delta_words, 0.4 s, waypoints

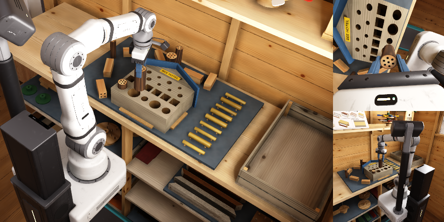R -19 930 1122, 0 100 0, -24 0 -97, 44. Base. Camera 2049, 6 71 70, 100 -9 0

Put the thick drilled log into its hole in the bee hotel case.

R right 64 down 33 near 41 cw 5 close 10 B500500500
